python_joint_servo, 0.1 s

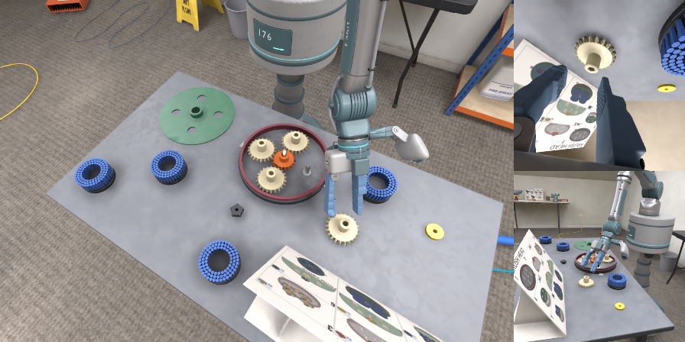R joints -42 62 100 0 -23 0, 548 472 85, 49 44 -75, -67 74 0, 51. Torso joints 292. Base. Camera 871 437 694, -41 -31 -86, -54 84 -5
arm.servo_j([-0.740, 1.075, 1.740, 0.007, -0.394, 0.002])
arm.gripper.move(0.051)
torso.move(0.292)
base.move(0.000, 0.000, 0.000)

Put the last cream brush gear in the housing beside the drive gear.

arm.servo_j([-0.742, 1.079, 1.736, -0.001, -0.402, 0.004])
